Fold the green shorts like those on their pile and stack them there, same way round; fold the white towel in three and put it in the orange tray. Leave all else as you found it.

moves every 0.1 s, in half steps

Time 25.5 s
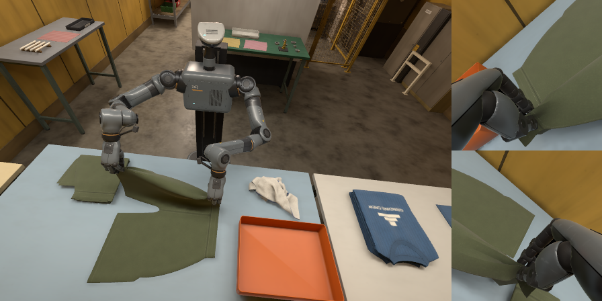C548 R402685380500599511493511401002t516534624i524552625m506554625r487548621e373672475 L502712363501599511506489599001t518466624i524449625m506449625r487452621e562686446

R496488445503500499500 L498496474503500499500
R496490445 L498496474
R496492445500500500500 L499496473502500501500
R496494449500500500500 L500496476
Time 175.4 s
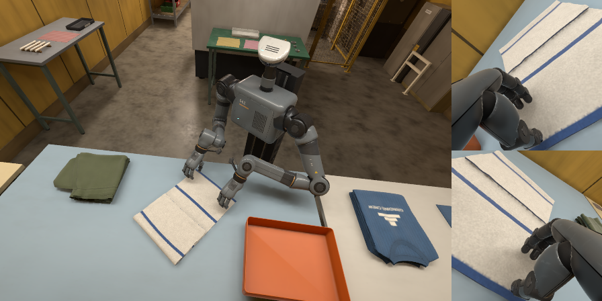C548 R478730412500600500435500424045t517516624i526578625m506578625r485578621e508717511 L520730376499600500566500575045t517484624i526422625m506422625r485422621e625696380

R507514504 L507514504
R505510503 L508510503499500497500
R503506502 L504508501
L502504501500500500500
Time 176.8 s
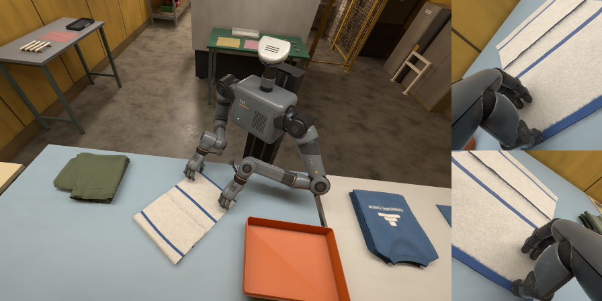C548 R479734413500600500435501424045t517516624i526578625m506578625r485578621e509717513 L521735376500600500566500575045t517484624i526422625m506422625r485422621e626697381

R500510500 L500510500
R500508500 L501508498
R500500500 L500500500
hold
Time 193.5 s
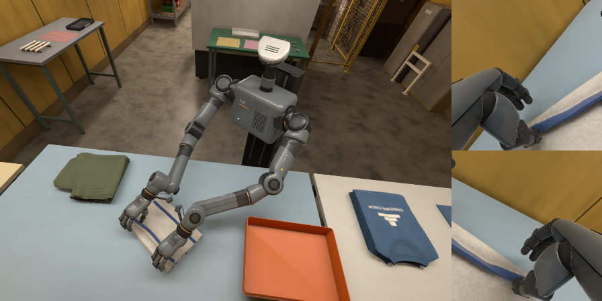C548 R418730339477594474438466429040t517519624i526575625m506575625r485575621e473690453 L456730306477594474562534571040t517481624i526425624m506425625r485425621e565685371

R492500490 L494498491
R494498491500500500500 L492498490
R493498493 L491500492
R491498492 L493498493
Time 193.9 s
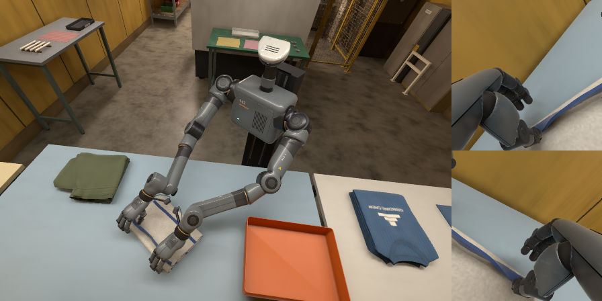C548 R417729337478594474438466429040t517519624i526575625m506575625r485575621e474688450 L454729304477594474562534571040t517481624i526425624m506425625r485425621e562684371

R491496492 L493498493
R493498493 L492498490
R494498491 L492498490
R494498491 L493498493
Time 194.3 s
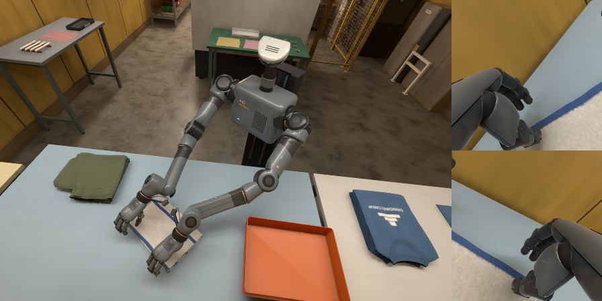C548 R415729335478594474438466429040t517519624i526575625m506575625r485575621e474685447 L453729302477594474562534571040t517481624i526425624m506425625r485425621e558682372

R494498491 L493498493
R493496493 L493496493
R494498494 L494496494
R496498495 L496498495
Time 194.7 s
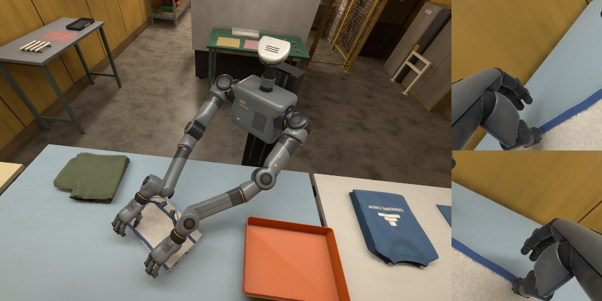C548 R414729333478594474438466429040t517519624i526575625m506575625r485575621e475682444 L451729300477594474562534571040t517481624i526425624m506425625r485425621e555680373

R497498498
R498498499
L500500500
hold
hold
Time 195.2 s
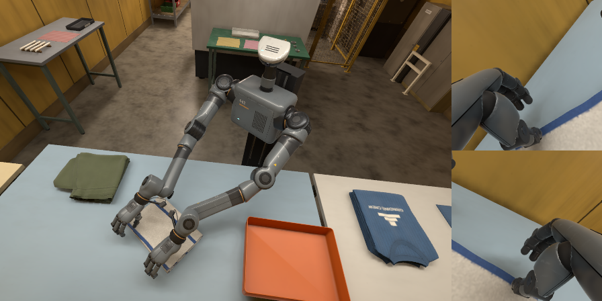C548 R413728333478594474438466429040t517519624i526575625m506575625r485575621e475681444 L451729300477594474562534571040t517481624i526425624m506425625r485425621e555679373

R500498500501500498500t500497500i500503500m500503500r500503500 L502498501502500497500t500503500i500497500m500497500r500497500
R501498503505500496500t500494500i501506500m500506500r499506500 L502496501505500496500t500506500i501494500m500494500r499494500
R502494504509500494500 L503494502507500493500
R503494507510500492500 L507494504511500491500
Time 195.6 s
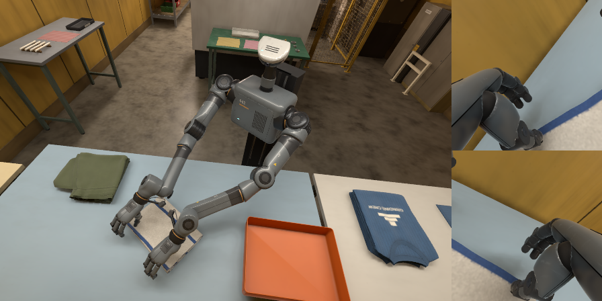C548 R413728333480595478438470428049t517514624i527580625m506580625r484580621e475680443 L451728300480595477563530572049t517486624i527420624m506420625r484420621e554678373

R506496509512500489500 L509494508512500489500
R510496514513500487500 L512496511513500487500
R517496518513500487500 L515498517514500486500
R519500525515500488500 L520500523516500487500
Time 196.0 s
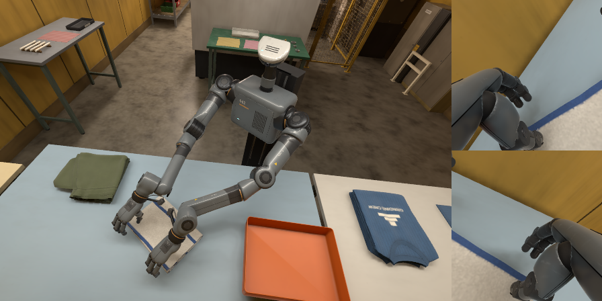C548 R416728336489598487436483426051t517513624i527581625m506581625r484581621e474679443 L454728303489599487565517574051t517487624i527419624m506419625r484419621e554676371

R520502528516500487500e488506514 L524502526515500488500
R522504529515500488500 L524504526513500487500
R520506523511500491500 L522506522512500489500
R517508518508500491500 L515508520509500494500e511502491
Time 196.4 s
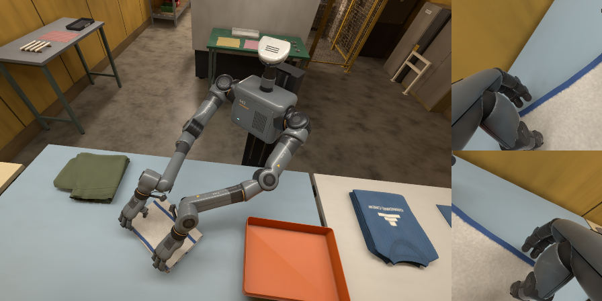C548 R421728342497600497435495424051t517513624i527581625m506581625r484581621e472681446 L459728309498600497565504575051t517487624i527419624m506419625r484419621e557677370

R510510514506500494500 L511508512505500496500
R507508507504500498500 L507508507502500497500
R503504502 L504506505
L501502503501500498500
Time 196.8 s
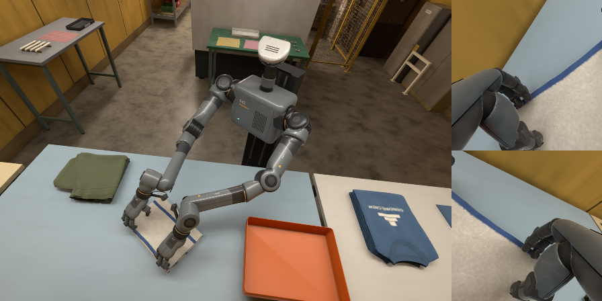C548 R423730345500600500435499424051t517513624i527581625m506581625r484581621e472682447 L461730311500600499566501576051t517487624i527419624m506419625r484419621e559678369

hold
hold
R502500501
R502504501 L502504501
